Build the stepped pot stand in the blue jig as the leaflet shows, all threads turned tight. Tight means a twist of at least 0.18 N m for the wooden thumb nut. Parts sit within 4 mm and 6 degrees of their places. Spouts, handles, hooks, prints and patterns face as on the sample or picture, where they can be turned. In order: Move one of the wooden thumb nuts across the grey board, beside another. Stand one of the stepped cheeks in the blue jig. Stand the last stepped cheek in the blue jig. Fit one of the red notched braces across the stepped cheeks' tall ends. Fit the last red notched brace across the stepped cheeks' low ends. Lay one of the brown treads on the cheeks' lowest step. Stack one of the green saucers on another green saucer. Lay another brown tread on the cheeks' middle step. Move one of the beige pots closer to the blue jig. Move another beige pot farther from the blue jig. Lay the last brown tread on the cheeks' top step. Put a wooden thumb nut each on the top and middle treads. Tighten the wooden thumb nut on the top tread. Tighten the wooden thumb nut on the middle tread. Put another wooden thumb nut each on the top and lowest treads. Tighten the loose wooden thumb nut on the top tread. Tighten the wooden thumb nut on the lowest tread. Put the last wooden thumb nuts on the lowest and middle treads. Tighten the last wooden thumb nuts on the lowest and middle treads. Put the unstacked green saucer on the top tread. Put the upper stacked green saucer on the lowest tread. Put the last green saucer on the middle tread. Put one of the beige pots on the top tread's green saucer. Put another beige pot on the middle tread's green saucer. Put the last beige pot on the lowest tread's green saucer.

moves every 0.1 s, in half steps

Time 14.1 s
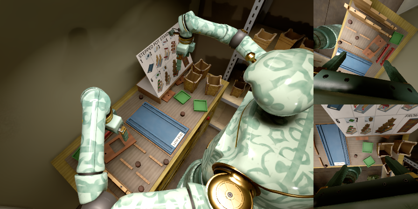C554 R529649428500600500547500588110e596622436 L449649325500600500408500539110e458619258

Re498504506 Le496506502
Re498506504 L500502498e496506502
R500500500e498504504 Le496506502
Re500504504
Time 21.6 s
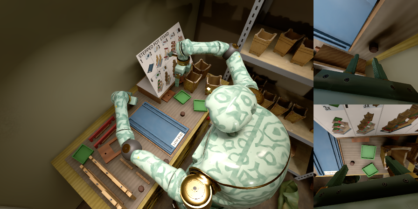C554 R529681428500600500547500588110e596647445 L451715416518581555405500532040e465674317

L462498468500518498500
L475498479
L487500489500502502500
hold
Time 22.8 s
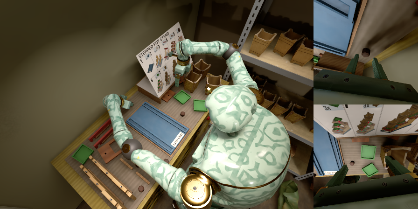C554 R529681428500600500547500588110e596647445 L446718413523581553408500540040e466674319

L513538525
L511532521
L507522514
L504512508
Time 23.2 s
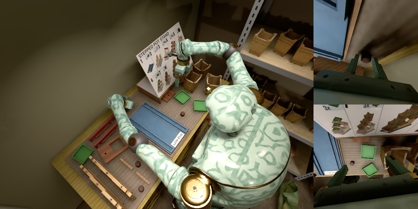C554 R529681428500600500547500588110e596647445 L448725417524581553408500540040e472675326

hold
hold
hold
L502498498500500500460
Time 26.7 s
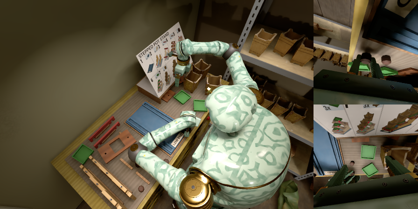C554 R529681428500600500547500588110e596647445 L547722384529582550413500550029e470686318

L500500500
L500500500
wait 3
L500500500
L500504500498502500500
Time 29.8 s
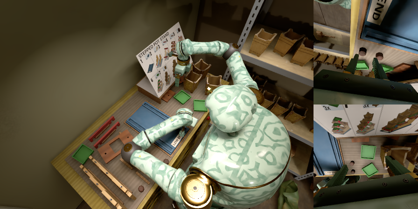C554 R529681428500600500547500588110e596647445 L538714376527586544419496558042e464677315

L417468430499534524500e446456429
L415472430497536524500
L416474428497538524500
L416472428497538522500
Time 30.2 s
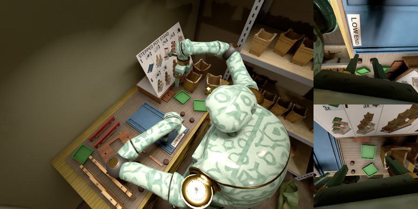C554 R529681428500600500547500588110e597647445 L520708362522590537438484577042e453668299

L414472426497540522500
L416474428495540522500
L414474428495540522500e487476403
L413472430493540520500
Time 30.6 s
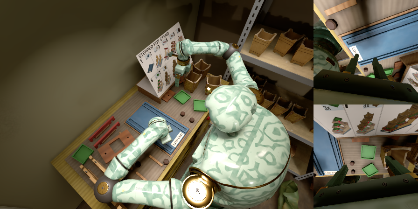C554 R529681428500600500547500588110e597647445 L502702347518594529465478591042e448661277

L416472428493540520500
L414472428493542520500
L416472428493542518500
L414472428491542516500
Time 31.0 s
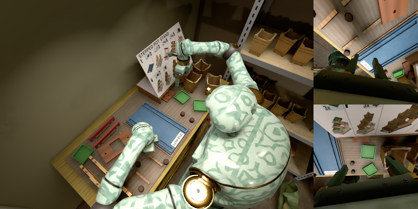C554 R529681428500600500547500588110e597647445 L484696332512597521497480598042e449657257

L414472428491542516500
L414472428491542516500
L414472428489542513500
L414470428489542513500
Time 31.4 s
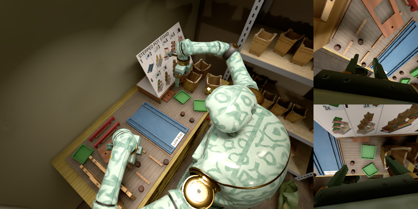C554 R529681428500600500547500588110e597647445 L466690317507599512528487595042e454655242

L412472427489542513500
L412472427487542511500
L412472427488538509500
L415480430490534507500
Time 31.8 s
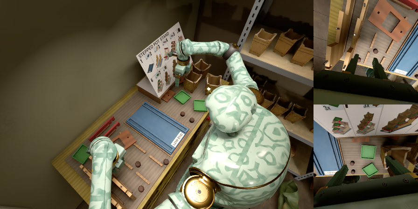C554 R529681428500600500547500588110e597647445 L448684302502600504554496584042e458653233

L433516443492524506500
L454552460496512504500
L475568479498504502500
L490562492
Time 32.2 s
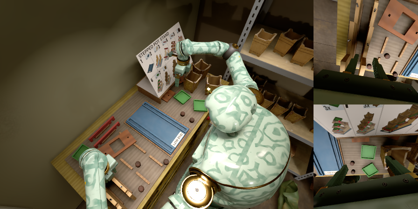C554 R529681428500600500547500588110e596647445 L440692295500600501561499579042e461657228

L498540498
L502520498
hold
L502502500
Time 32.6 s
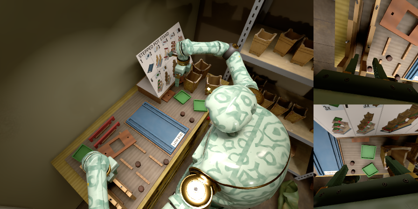C554 R529681428500600500547500588110e596647445 L439698294500600501561500579042e462658227

L500500500
hold
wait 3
L500504500
L500512500
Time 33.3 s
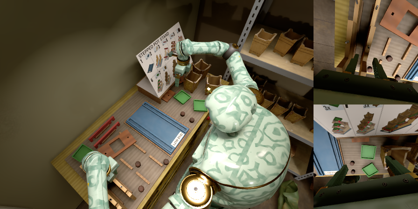C554 R529681428500600500547500588110e596647445 L439699295500600501561500579042e462659227

L500526500
L502540498
L500542498
L500534500
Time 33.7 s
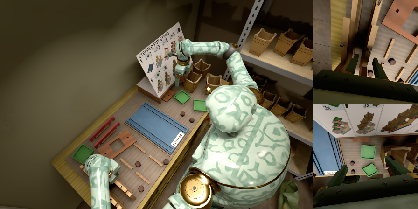C554 R529681428500600500547500588110e596647445 L439706294500600501561500579042e462660226

L500524500
L502514500
L502506498
hold
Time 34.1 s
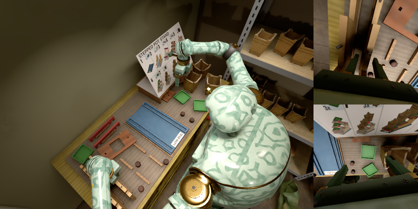C554 R529681428500600500547500588110e596647445 L439710294500600501561500579042e463661226

hold
L500498500500500500460
hold
hold
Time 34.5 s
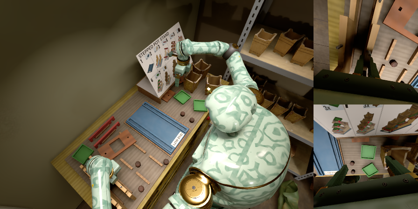C554 R529681428500600500547500588110e596647445 L439710295500600501561500579014e463661226

hold
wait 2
L500490500
L500482500
L502470500
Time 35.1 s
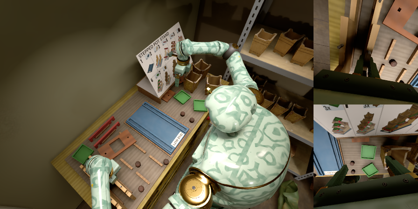C554 R529681428500600500547500588110e596647445 L439709295500600501561500579014e463661226

L504460504500498500500
L513456523500488500500
L524460543500476500500
L533474556500462500500
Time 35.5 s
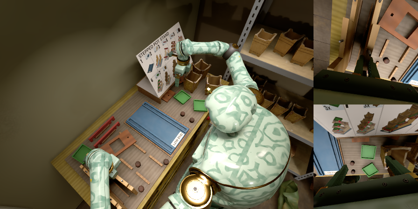C554 R529681428500600500547500588110e596647445 L442700299500600501553500585014e460660230

L537486560502450500500
L537494560502444500500
L535494560500444500500
L535494560500442500500
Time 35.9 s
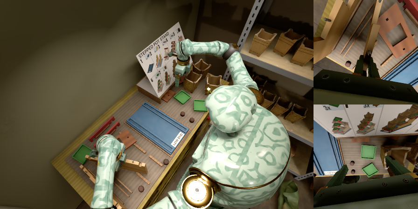C554 R529681428500600500547500588110e596647445 L449699312500600501517499598014e454658241

L535494560500442500500
L535496560502442500500
L535494560502442500500
L535494560502442500500
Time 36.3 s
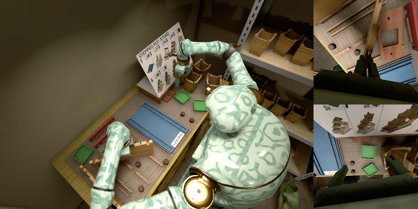C554 R529681428500600500547500588110e596647445 L455698323500600501479499598014e450655253

L535494560500444500500
L535496560500444500500
L535494560502442500500
L535494558502442500500
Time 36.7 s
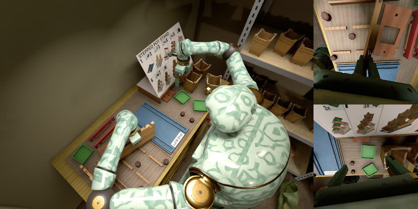C554 R529681428500600500547500588110e596647445 L463697338500600500437500578014e448650267

L535494558502442500500
L537494560500442500500
L535494560500442500500
L535494558502444500500
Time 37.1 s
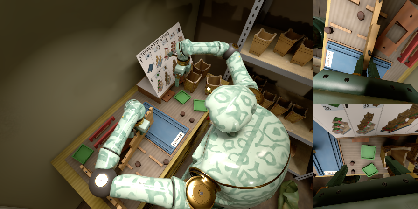C554 R529681428500600500547500588110e596647445 L471697351500600500410500544014e449644282

L535494558502444500500
L535494558502444500500
L535494558502442500500
L535494558502442500500
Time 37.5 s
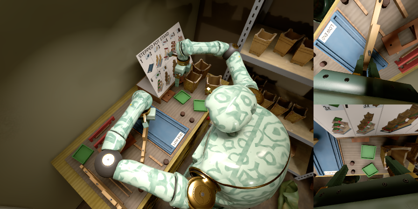C554 R529681428500600500547500588110e596647445 L477696362500600501400500508014e454638295

L535494558500444500500
L535494560500444500500
L535494558502444500500
L535494558502442500500
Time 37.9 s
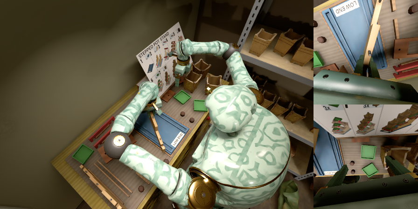C554 R529681428500600500547500588110e596647445 L484696374500600500406500466014e461632308

L535494560502442500500
L537498562502444500500
L537502562502448500500
L533514554500464500500
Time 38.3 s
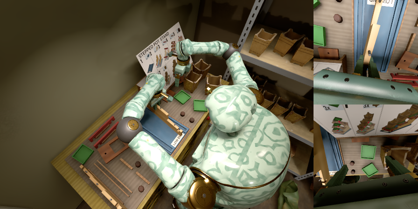C554 R529681428500600500547500588110e596647445 L493696389500600501431501427014e471629320

L526524541500478500500
L515522523
L504512506
hold
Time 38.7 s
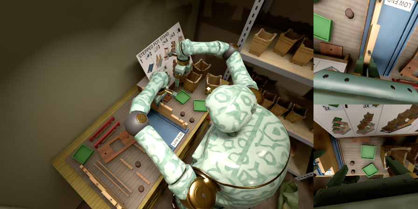C554 R529681428500600500547500588110e596647445 L496700395500600501439501421014e476632326

L500500496
hold
hold
hold
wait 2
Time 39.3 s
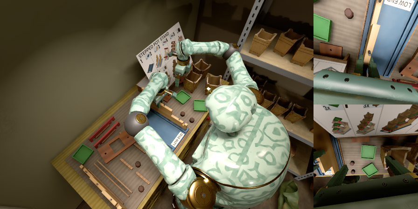C554 R529681428500600500547500588110e596647445 L496701395501600501439501421014e475632326

L500498500502498500500
L500500500504498500500
L498502500506500502500
L500502498506500500500
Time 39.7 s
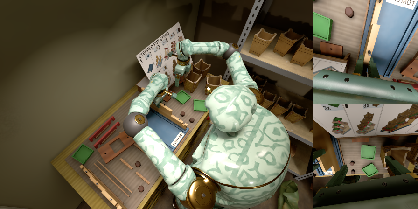C554 R529681428500600500547500588110e596647445 L496701395500600504439503421014e474632326

L498502498506500500500
L498502500
L500504500502500500500
L502506498
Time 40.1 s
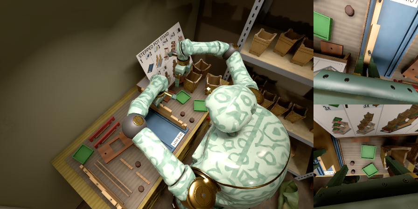C554 R529681428500600500547500588110e596647445 L496702395500600507439505421014e473633324

L500504496
L498502496
L500500494
L502500494500500502500
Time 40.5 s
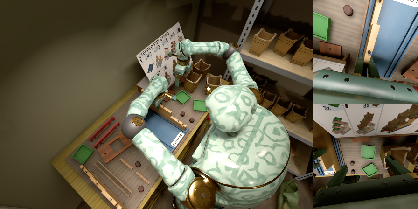C554 R529681428500600500547500588110e596647445 L495703394500600507439505421014e472634324

L506500496498500504500
L508500498496500504500
L506502500496500502500
L504504502496500500500
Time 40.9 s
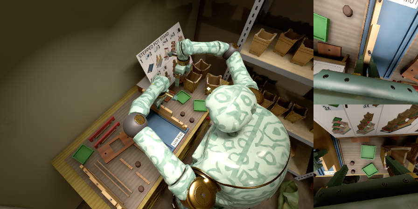C554 R529681428500600500547500588110e596647445 L496704394498600504439502421014e474633325

L502508502496500498500
L500508500496500498500
L500508500
L500504500498500498500
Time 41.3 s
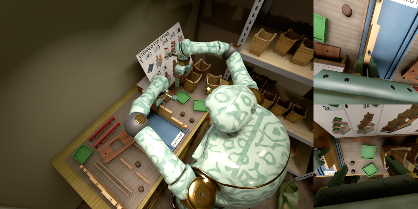C554 R529681428500600500547500588110e596647445 L496706395499600502439501421014e475635327

L500502500
hold
hold
L500500500500500500527
hold
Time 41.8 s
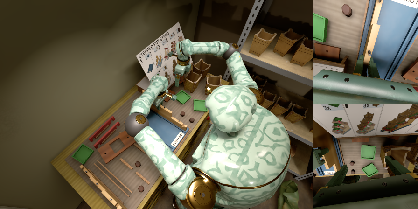C554 R529681428500600500547500588110e596647445 L496707395500600501439501421016e475636327

hold
hold
hold
hold
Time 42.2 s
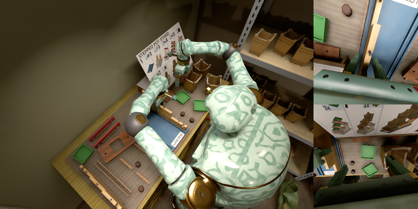C554 R529681428500600500547500588110e596647445 L496707395500600501439501421041e475636327

hold
L500486498
L500470498
L502450498
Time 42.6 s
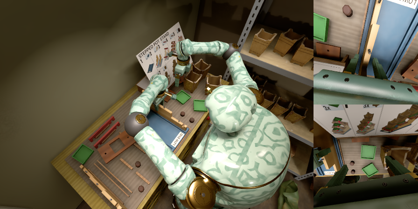C554 R529681428500600500547500588110e596647445 L496704395500600501439501421041e475634327

L500432498
L495416490500504500500
L487410475500514500500
L473430449500536500500
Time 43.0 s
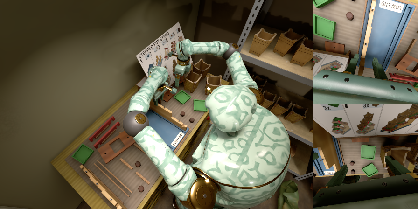C554 R529681428500600500547500588110e596647445 L495688393500600502436501423041e475626322

L458454426498556500500
L448476411498570500500
L447488407498576500500
L447496405498580500500
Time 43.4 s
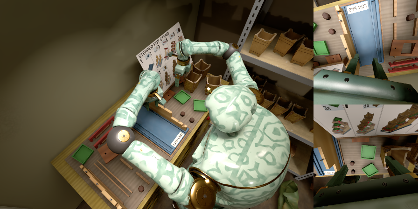C554 R529681428500600500547500588110e596647445 L485681376500600502408501461041e463626306

L447500405498580500500
L445502403498580500500
L445500405498580500500
L447500405498580500500
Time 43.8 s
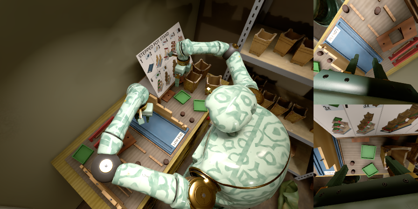C554 R529681428500600500547500588110e597647445 L475681358500600502401500511041e453634286

L449502407498580500500
L447502407498580500500
L447502407498578502500
L445502405498580502500
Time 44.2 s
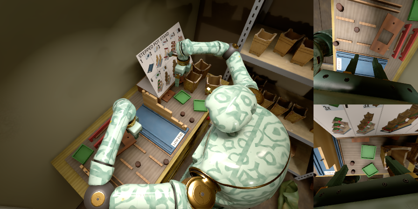C554 R529681428500600500547500588110e597647445 L462681337500600502427499568041e449642266

L447502405498580500500
L447500407498578500500
L447500407498578500500
L447502407496578500500e524520421
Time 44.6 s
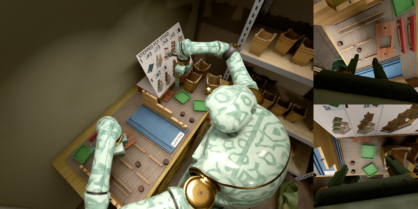C554 R529681428500600500547500588110e597647445 L451681317501600502476498597041e452649248

L447502405498580502500e530512423
L447500405498580502500e532514430
L447500405498578500500e533510436
L447504407498572500500e535508440
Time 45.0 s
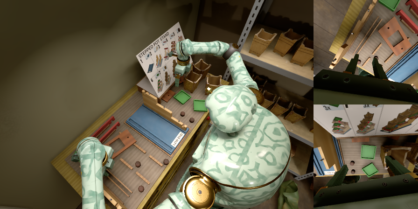C554 R529681428500600500547500588110e597647445 L439681297500600501534499594041e459652232

L450514413500560500500e535510448
L463540434500540500500
L476566459498520502500
L489572481
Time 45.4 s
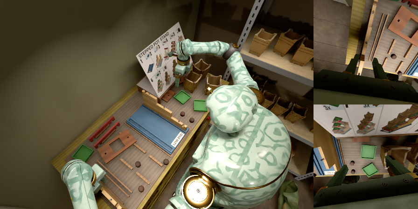C554 R529681428500600500547500588110e597647445 L431689283500600501561499580041e465655223

L498560494
L502538498500500500500
L502518500
hold
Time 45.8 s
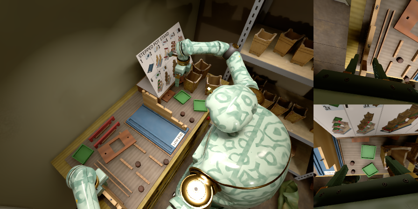C554 R529681428500600500547500588110e597647445 L430698282500600500561500579041e466657221

L500502500
hold
hold
hold
L502498500
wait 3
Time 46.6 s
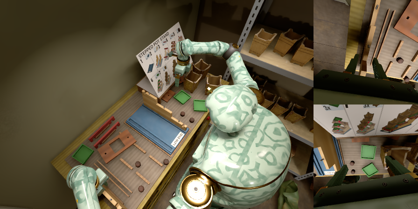C554 R529681428500600500547500588110e597647445 L430698283500600500561500579041e466657221

L500504500
L500512500
L500526500502500500500
L500540502
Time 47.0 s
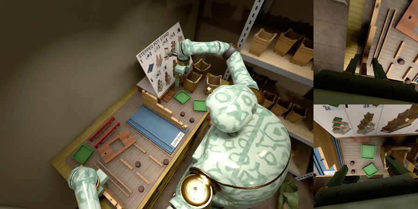C554 R529681428500600500547500588110e597647445 L430702283500600501561499579041e467657221

L500540502
L502534500
L502522498
L502514498
